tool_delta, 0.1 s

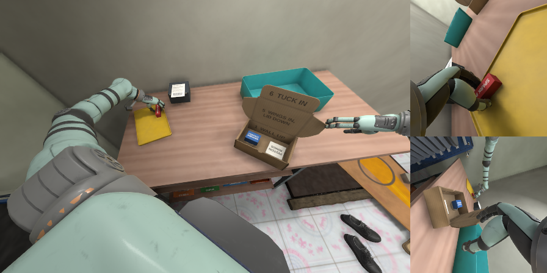R 418 385 279, -19 84 50, -94 -31 16, 60, tips 13 3 104, 18 75 106, 4 76 105. L -307 542 571, -3 98 17, -98 1 -19, 32, tips 13 -16 105, 17 -60 105, 4 -61 105. Base. Head 33 50. Camera 1365, -5 82 57, 100 6 0

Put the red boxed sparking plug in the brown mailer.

R500500500500500500501t500500500i500501500m500500500 L500500500500500500492t499495500i500504500m500504500 B500500500 E500500
